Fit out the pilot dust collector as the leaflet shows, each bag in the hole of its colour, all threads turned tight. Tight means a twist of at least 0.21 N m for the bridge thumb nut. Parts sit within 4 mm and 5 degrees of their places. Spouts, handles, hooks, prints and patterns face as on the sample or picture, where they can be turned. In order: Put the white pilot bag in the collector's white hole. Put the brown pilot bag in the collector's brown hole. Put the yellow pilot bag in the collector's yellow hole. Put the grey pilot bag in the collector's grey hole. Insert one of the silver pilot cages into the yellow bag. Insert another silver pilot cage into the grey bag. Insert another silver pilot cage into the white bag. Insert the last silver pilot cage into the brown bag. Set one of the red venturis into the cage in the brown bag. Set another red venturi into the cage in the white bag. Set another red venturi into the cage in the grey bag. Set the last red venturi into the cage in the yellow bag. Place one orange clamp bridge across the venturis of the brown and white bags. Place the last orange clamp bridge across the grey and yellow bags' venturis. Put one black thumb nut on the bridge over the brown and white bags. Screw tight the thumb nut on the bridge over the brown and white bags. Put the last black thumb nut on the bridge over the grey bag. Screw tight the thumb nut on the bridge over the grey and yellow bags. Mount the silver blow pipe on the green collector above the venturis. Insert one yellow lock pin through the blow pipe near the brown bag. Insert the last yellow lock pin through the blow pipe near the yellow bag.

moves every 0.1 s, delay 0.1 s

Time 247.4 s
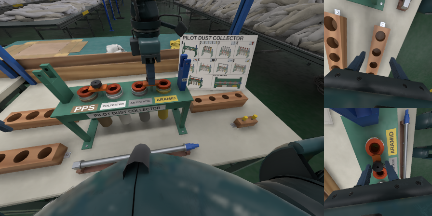C548 R491554329499600500531500405039e557480295 L384576282500600501517501401070e367540211 E490548

R501500500501443500500e509513513
R500500500500442500500
R500500500500443500500
R500500500500443500500
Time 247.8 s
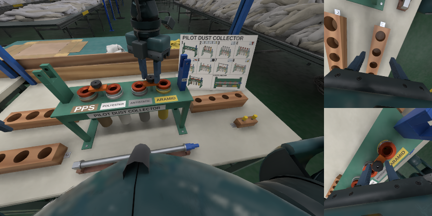C548 R491554329499600500592501460039e561486301 L384576282500600501517501401070e367540211 E490548

R500500500500443500500e505513510
R500500500500442500500
R500500500500442501500
R500501500500443501500
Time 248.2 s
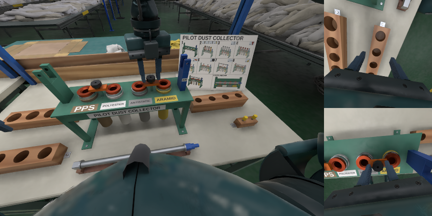C548 R492554329500600500591500541039e563492306 L384576282500600501517501401070e368540211 E490548

R500501500501443500500e503512508
R500500500501443500500
R500500500500443500500
R500500500500442500500
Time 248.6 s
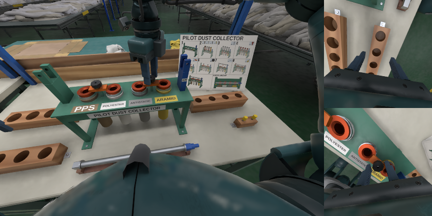C548 R491554329499600501531500595039e565498310 L384576282500600501517501401070e367540211 E490548

R500500500500442500500e501511506
R500500500500443500500
R500500500500443500500
R500500500500442500500e500511505
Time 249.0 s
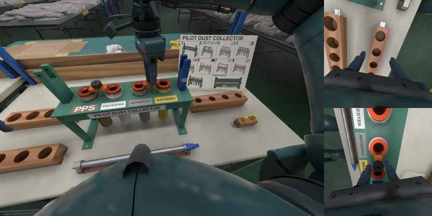C548 R491554329499600500450499587039e565503313 L384576282500600501517501401070e367540211 E490548

R500500500500442500500
R500500500500443500500
R501500501500443500500e500510504
R500500501500443500500
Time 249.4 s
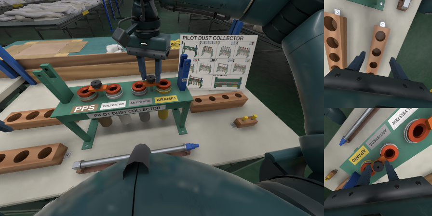C548 R491554329499600500402499521039e565508315 L384576282500600501517501401070e367540211 E490548

R500500500500442500500
R500501499500451500500
R500500500500473500500
R500500500500491500500
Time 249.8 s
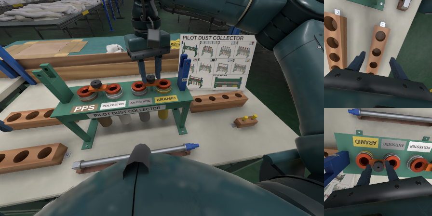C548 R492554329499600500414499449039e565513317 L384576282500600501517501401070e367540211 E490548

hold
R500500500500500500482
hold
hold
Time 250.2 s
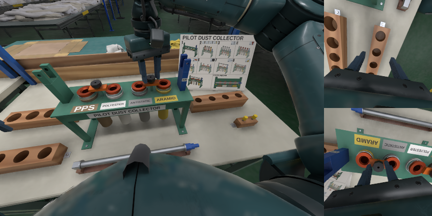C548 R491554329499600500415499447032e565513317 L384576282500600501517501401070e367540211 E490548

hold
hold
R501500500500501500491
R501500500500509500500e501495498
R501500500500530500500
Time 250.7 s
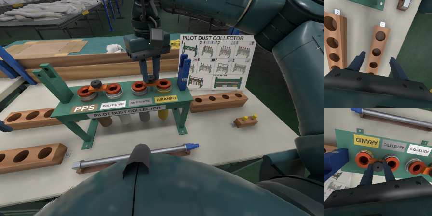C548 R491554329499600500415499448029e565513317 L384576282500600501517501401070e368540211 E490548

R501500500500549500500
R501500500500557500500
R501500500500558500500
R501500500500558499500e501487495
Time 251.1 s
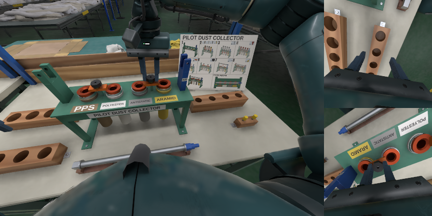C548 R491554329499600500401499513028e565510316 L384576282500600501517501401070e368540211 E490548

R501500500500558499500
R501500500500558500500
R501500500499558500500e500487493
R501500500499559500500
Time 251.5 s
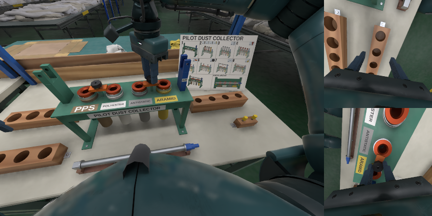C548 R491554329499600501443499582028e566505314 L384576282500600501517501401070e368540211 E490548

R501500500499559500500
R501500500499559500500
R501500500499558500500
R501500500499558500500e497485492
